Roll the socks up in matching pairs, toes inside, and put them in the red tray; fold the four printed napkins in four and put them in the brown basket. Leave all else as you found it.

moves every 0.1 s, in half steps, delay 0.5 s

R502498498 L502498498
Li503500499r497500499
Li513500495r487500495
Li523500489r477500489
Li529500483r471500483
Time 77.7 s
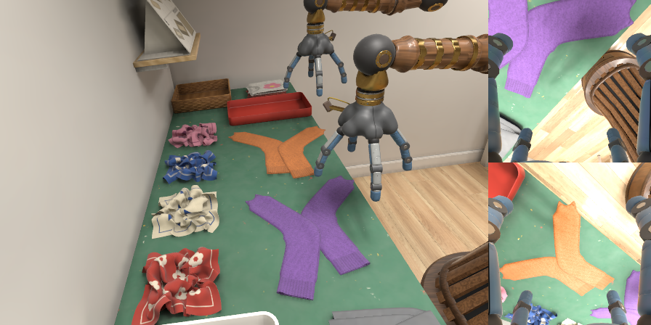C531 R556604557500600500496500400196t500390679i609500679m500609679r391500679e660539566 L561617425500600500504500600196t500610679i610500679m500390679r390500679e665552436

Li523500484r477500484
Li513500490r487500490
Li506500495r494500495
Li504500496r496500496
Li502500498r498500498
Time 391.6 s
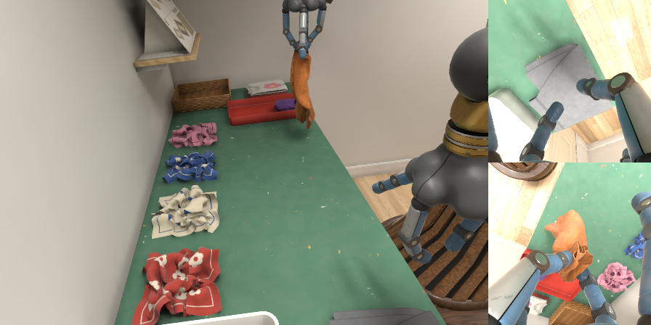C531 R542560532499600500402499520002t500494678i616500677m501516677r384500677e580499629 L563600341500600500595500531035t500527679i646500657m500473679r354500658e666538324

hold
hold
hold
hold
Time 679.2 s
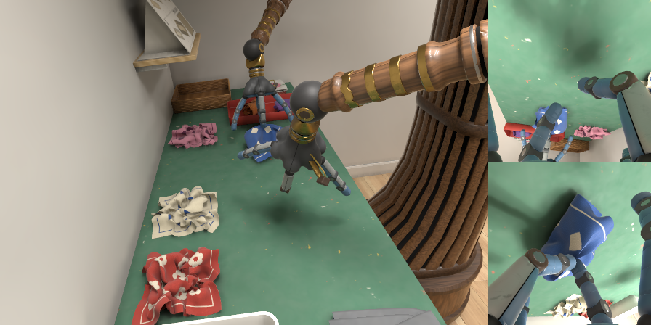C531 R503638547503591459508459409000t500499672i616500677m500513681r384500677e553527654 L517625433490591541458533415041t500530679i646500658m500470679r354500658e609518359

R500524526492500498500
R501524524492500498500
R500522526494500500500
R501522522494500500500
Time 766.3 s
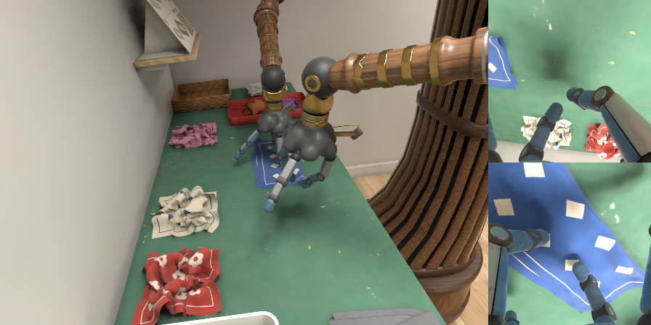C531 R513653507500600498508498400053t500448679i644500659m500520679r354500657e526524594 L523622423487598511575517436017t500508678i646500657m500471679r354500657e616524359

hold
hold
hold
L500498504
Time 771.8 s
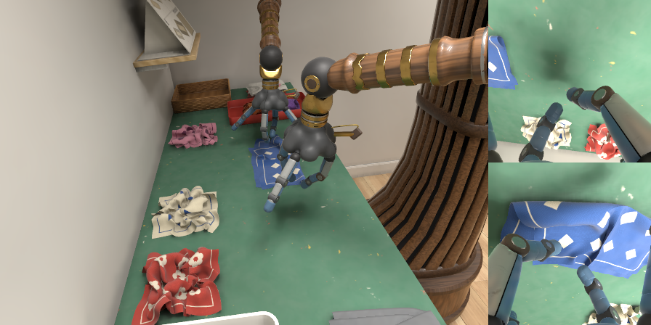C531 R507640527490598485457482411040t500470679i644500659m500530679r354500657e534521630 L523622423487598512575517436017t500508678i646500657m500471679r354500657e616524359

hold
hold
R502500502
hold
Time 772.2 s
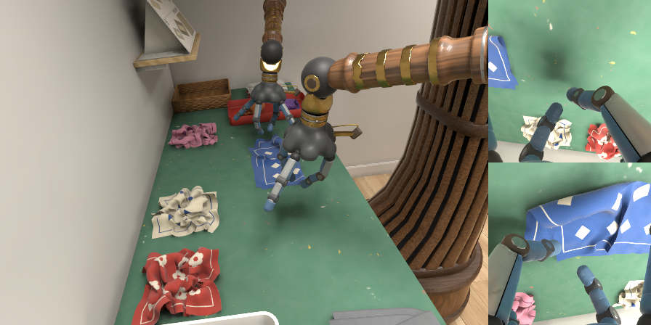C531 R504637536483597480438474426040t500470679i644500659m500530679r354500657e541524641 L523622423487598511575517436017t500508678i646500657m500471679r354500657e616524359

R502500504
R502500506
hold
hold
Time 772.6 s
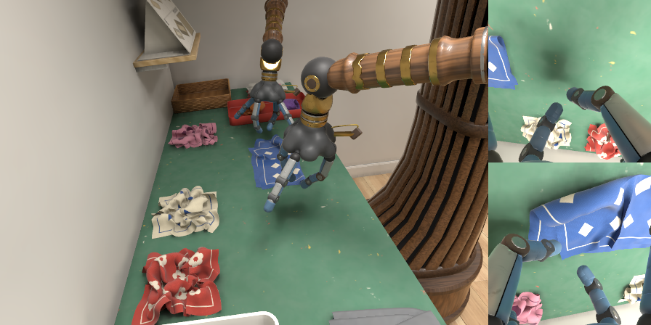C531 R504637536483597480437474426040t500470679i644500659m500530679r354500657e542524641 L523622423487598511575517436017t500508678i646500657m500471679r354500657e616524359

hold
R510504501506512494500
R516510503511524487500
R516514503513528483500
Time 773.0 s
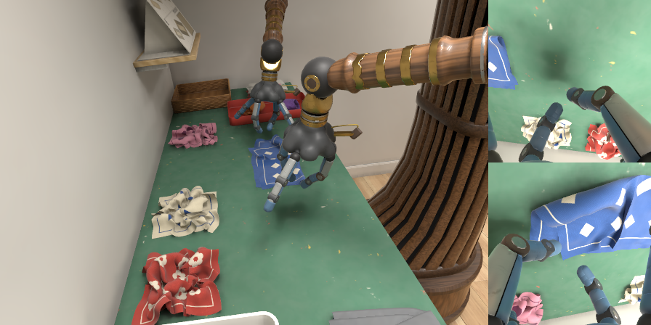C531 R504637537483597480437474426040t500470679i644500659m500530679r354500657e542524641 L523622423487598511575517436017t500508678i646500657m500471679r354500657e616524359

R514514503513528483500e484510463
R516514503511528485500e486510465
R516514503511528485500
R516514505513528483500
R514514505513526485500
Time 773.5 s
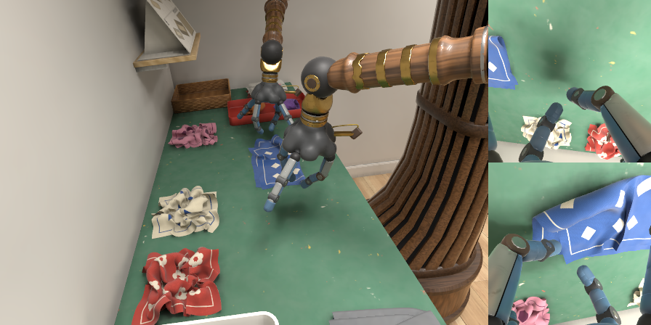C531 R507639537488598487428482433040t500470679i644500659m500530679r354500657e540526637 L523622423487598511575517436017t500508678i646500657m500471679r354500657e616524359

R508518503507516492500
R504520502
R502520502
R502522502
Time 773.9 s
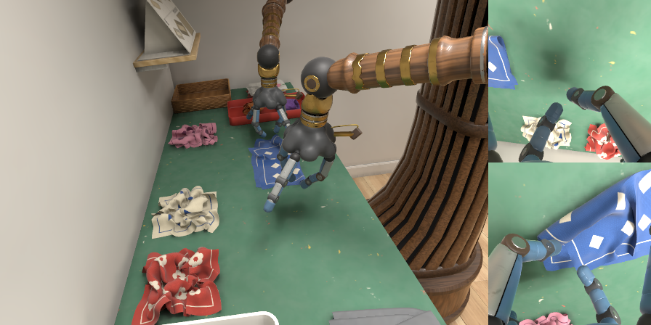C531 R510643538498600497414497450040t500470679i644500659m500530679r354500657e538529630 L523622423487598511575517436017t500508678i646500657m500471679r354500657e616524359

R502522502
R502520502e499508490
R500520502
R500520502
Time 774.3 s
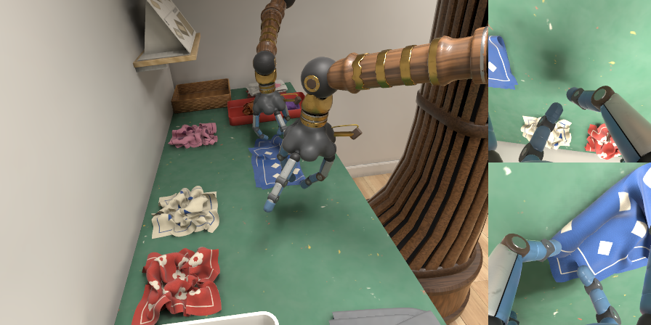C531 R512647538504600502409505459040t500470679i644500659m500530679r354500657e538533627 L523622423487598511575517436017t500508678i646500657m500471679r354500657e616524359

R502512502
hold
hold
hold
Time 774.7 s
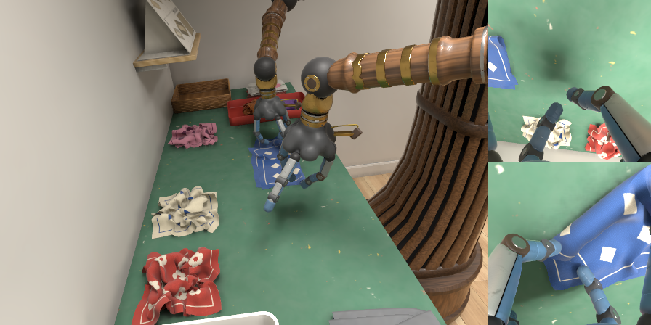C531 R512652538504600502409505459040t500470679i644500659m500530679r354500657e538535626 L523622423487598511575517436017t500508678i646500657m500471679r354500657e616524359

hold
hold
R502498500
hold
hold
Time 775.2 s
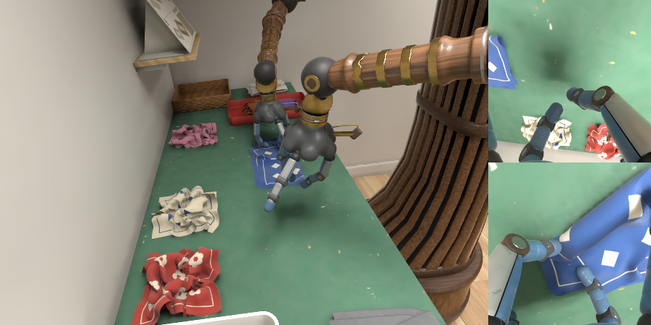C531 R512654538504600502409504459040t500470679i644500659m500530679r354500657e538536625 L523622423487598511575517436017t500508678i646500657m500471679r354500657e616524359

hold
Rt500508500m500495500
Rm500494500
Rt500509500m500494499
Rt500509499m500492498
Rt500509499m500492497
Rt500509499m500492498
Rt500510497m500492497
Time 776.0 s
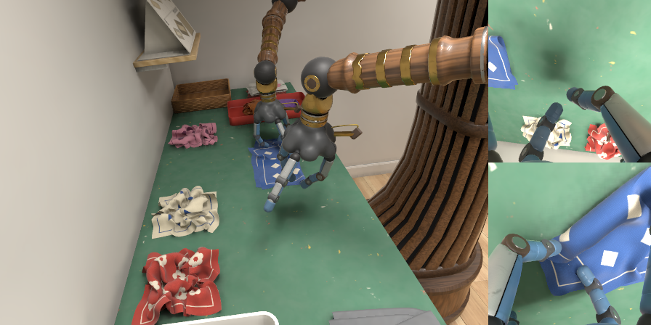C531 R512654538504600502409504458035t500474679i644500659m500528679r354500657e538536625 L523622423487598511575517436017t500508678i646500657m500471679r354500657e616524359

Rt500512496m500492497
Rt500509496m500492496
Rm500492497
Rm500492496
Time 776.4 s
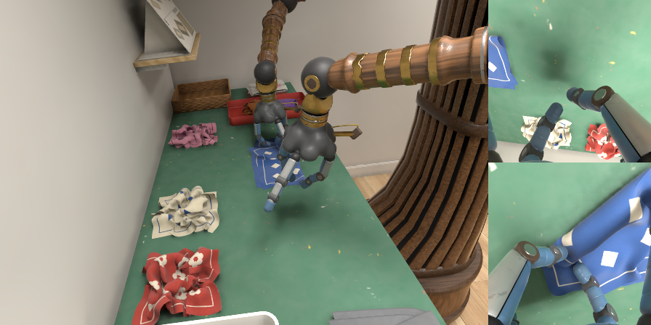C531 R512654538504600502409504458014t500485678i644500659m500519677r354500657e538536625 L523622423487598511575517436017t500508678i646500657m500471679r354500657e616524359

Rm500492496
Rm500491495
R502498502498500502500
R502500504495498510500m500491495
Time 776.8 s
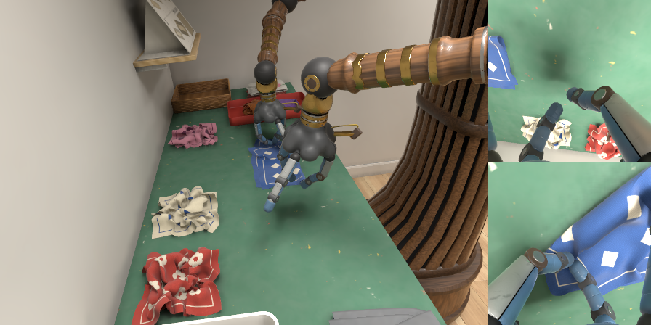C531 R512654538504600502409504458000t500495676i645500659m500512675r354500657e538536625 L523622423487598511575517436017t500508678i646500657m500471679r354500657e616524359

R506502506491498521500m500491495
R508502507488498525500
R508502505486498525500e527512540
R508502505488498525500e528516536
R508502505488498527500m500491494e534522536
R506502506488498527500
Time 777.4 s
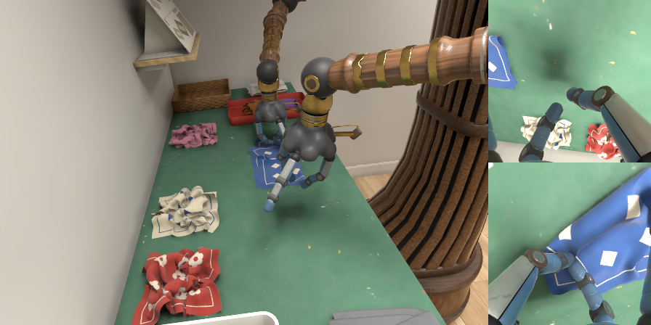C531 R512654539496600499410496458000t500495676i645500659m500509674r354500657e540537629 L523622423487598511575517436017t500508678i646500657m500471679r354500657e616524359

R508504505487498523500
R512504507493498514500
R515502509496498506500m500491495
R517502509
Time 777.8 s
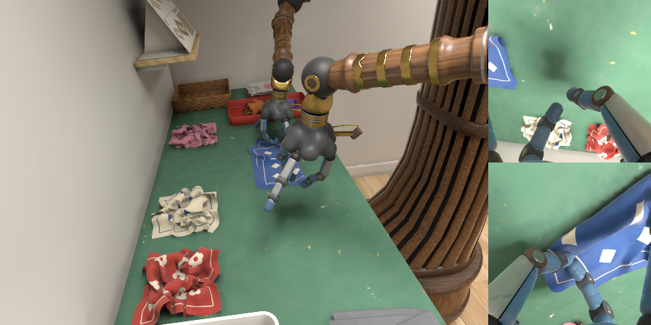C531 R512655539477597489413475457000t500494676i645500659m500509674r354500657e547540638 L523622423487598511575517436017t500508678i646500657m500471679r354500657e616524359

R517502511500498500500
R517502511
R517502513
R517504513500498500500
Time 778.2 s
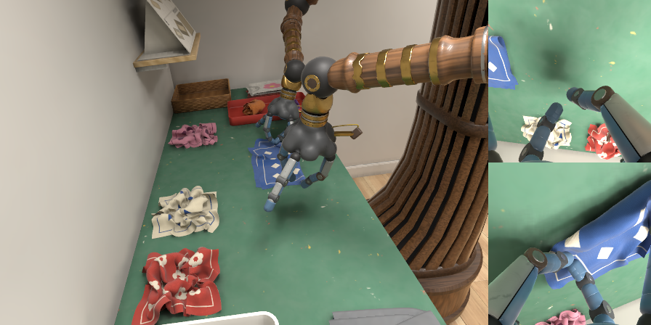C531 R514655540467593483417463458000t500494676i645500659m500509674r354500657e554544644 L523622423487598511575517436017t500508678i646500657m500471679r354500657e616524359

R517504513
R519504513502498498500
R517504511
R508502507500498500500m500490494e496494500
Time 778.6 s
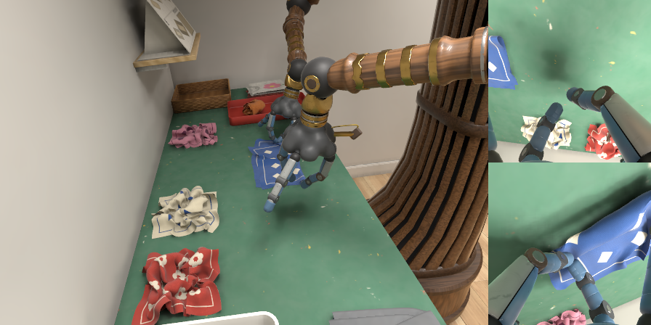C531 R517655541466593483418462457000t500495676i645500659m500509674r354500657e556544646 L523622423487598511575517436017t500508678i646500657m500471679r354500657e616524359

hold
hold
hold
R508502507
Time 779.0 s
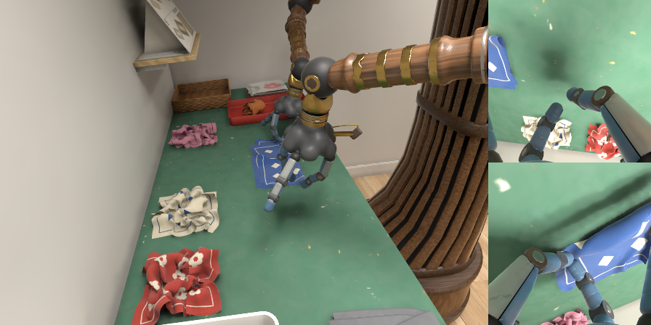C531 R520655543467593482418463456000t500494676i645500659m500509674r354500657e558544648 L523622423487598511575517436017t500508678i646500657m500471679r354500657e616524359

R517502511
R519500513500498500500
R519500513
R521502513500498498500
R521502513
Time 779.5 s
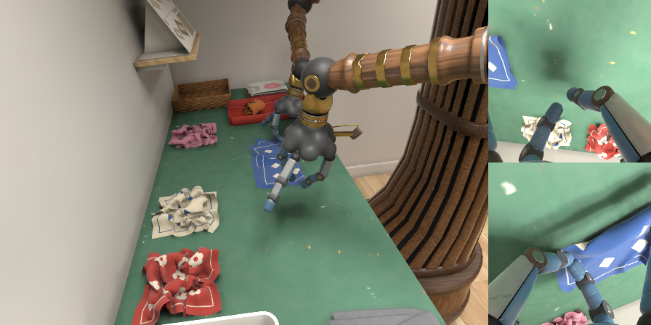C531 R521655544467593482419462455000t500494676i645500659m500509674r354500657e558543649 L523622423487598511575517436017t500508678i646500657m500471679r354500657e616524359

R519500513502498500500
R517500513
R519500513500498500500
R519500511500496500500
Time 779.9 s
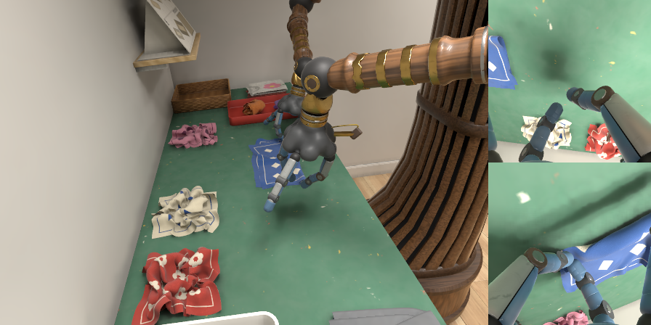C531 R525655546467593481419462455000t500494676i645500659m500509674r354500657e560543652 L523622423487598511575517436017t500508678i646500657m500471679r354500657e616524359

R513490509500492498500
R506478506502490498500
R504472504502488498500e470456500
R502472504502486498500e468454498
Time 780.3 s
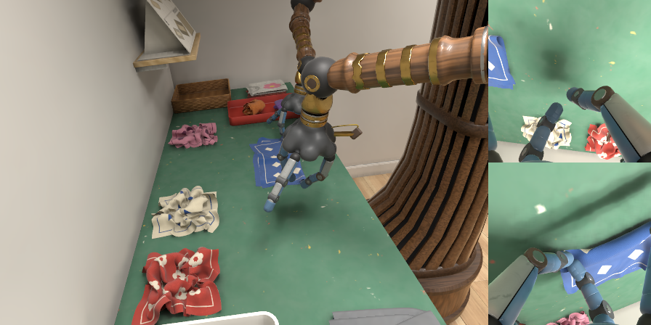C531 R528655548467593482420463453000t500494676i645500659m500509674r354500657e562543654 L523622423487598511575517436017t500508678i646500657m500471679r354500657e616524359

R502474502502486496500
R504474502502488496500
R502484504500492498500
R502494502
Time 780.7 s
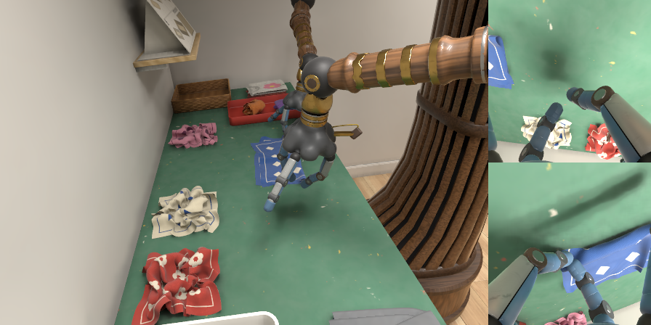C531 R531652549470593480423464448000t500494676i645500659m500508674r354500657e559537655 L523622423487598511575517436017t500508678i646500657m500471679r354500657e615524359

hold
hold
R480502505500490500500
R460504508500480502500
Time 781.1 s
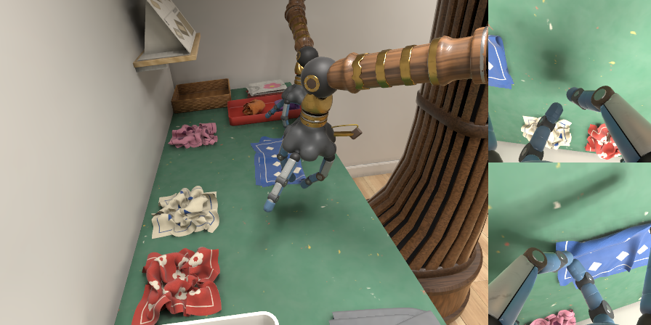C531 R531647550473594479427466440000t500494676i645500659m500508674r354500657e555529656 L523622423487598511575517436017t500508678i646500657m500471679r354500657e616524359

R450504509498478502500
R452504509498478500500
R453502511498476500500
R453500511498478500500e469454478
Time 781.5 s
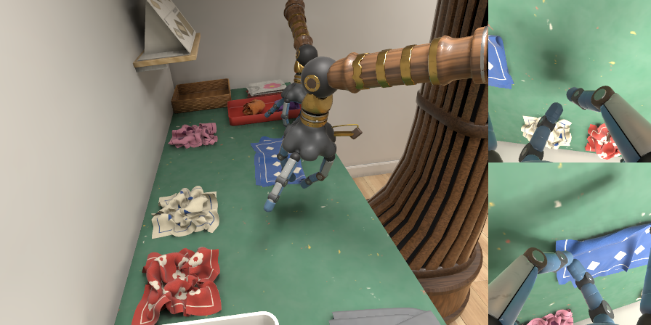C531 R530647550474594477429466438000t500494676i645500659m500508674r354500657e554528655 L523622423487598511575517436017t500508678i646500657m500471679r354500657e616524359

R452500509498478502500e477466481
R454502509498478502500e479474479
R454504509498478500500e479474479
R456504509498478500500e476478473
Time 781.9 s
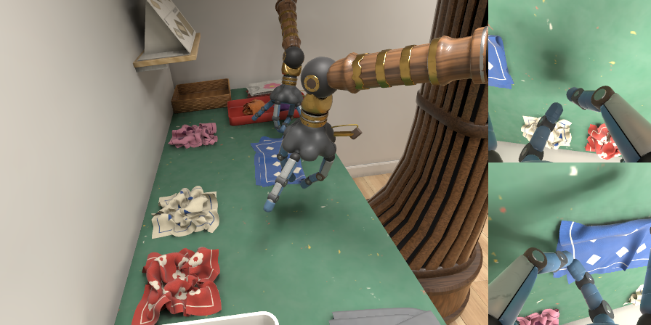C531 R519648551478594472442465427000t500494676i645500659m500508674r354500657e547517652 L523622423487599511575517436017t500508678i646500657m500471679r354500657e615524359

R470508506e485496479
R488514503500496502500e500518494
R500518498e508530502
R500518500e508532500
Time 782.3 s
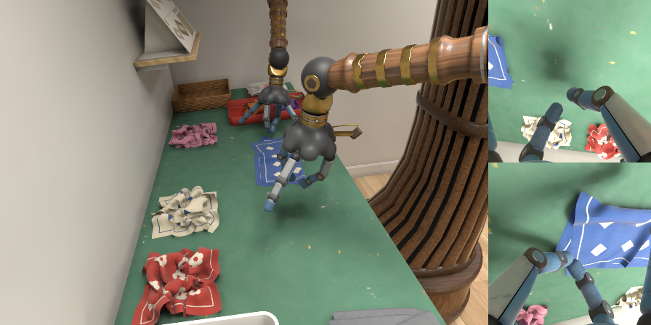C531 R508649553483593468455464418000t500494676i645500659m500508674r354500657e542511648 L523622423487598511575517436017t500508678i646500657m500471679r354500657e616524359

R502516502e508526502
R500512502e510524505
R500508500e510522505
R500506500e510524503
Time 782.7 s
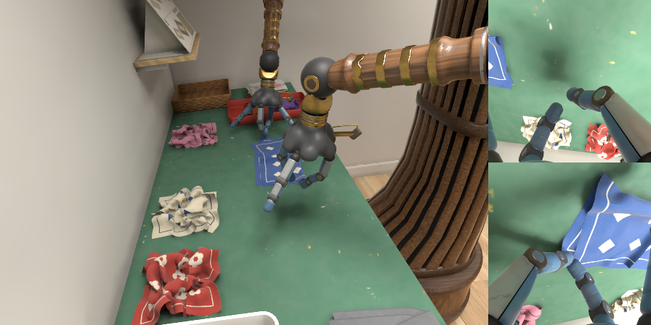C531 R504652553484593467461463416000t500494676i645500659m500508674r354500657e542513646 L523622423487598511575517436017t500508678i646500657m500471679r354500657e616524359

R494504498e506518500
R486502497e502514496
R482502495e500514492
R480502495e500514492
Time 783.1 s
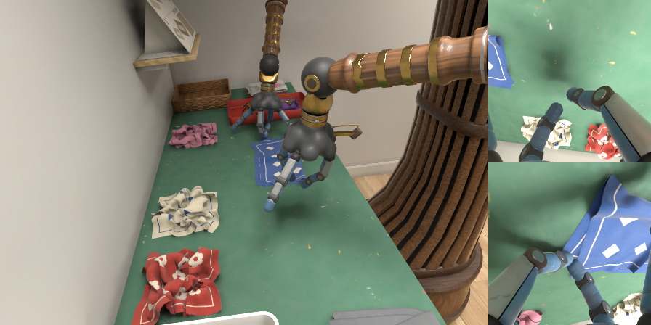C531 R503655553484593467461463416000t500494676i645500659m500508674r354500657e544519648 L523622423487598511575517436017t500508678i646500657m500471679r354500657e616524359

R480502493e500516492
R480502493e500516492
R482502495
R482502495
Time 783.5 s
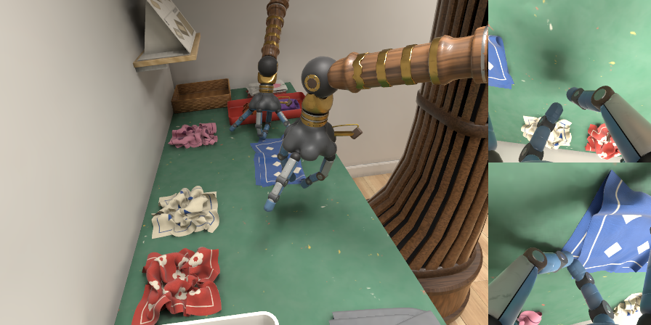C531 R501655552484593467461463416000t500494676i645500659m500508674r354500657e546522648 L523622423487598511575517436017t500508678i646500657m500471679r354500657e616524359

R480502495
R480502495
R488502497
hold
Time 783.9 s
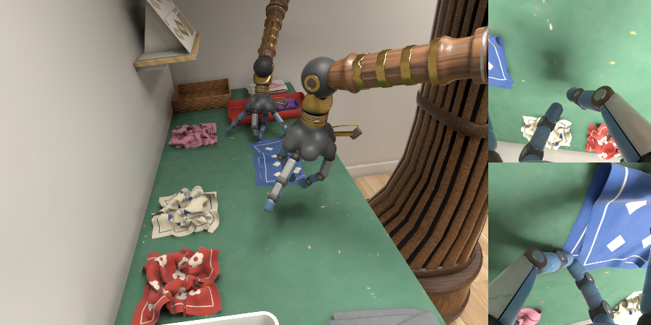C531 R497655551484593467461463416000t500494676i645500659m500508674r354500657e545524647 L523622423487598511575517436017t500508678i646500657m500471679r354500657e616524359

hold
hold
hold
R500490500500500500500t500484503i502500498m500512505
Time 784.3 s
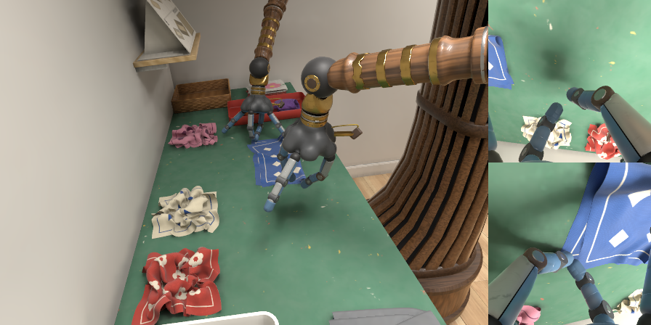C531 R493655550484593467460463416000t500494676i645500659m500508674r354500657e544524644 L523622423487598511575517436017t500508678i646500657m500471679r354500657e616524359

R500476500502500498500t500478503m500517505
R500470502504500498500t500477502m500520505
R502470500504500498500t500488501m500513502
R502470500504500500500t500497500
R500470502504500500500e485470491
R502470500504500498500e485472489
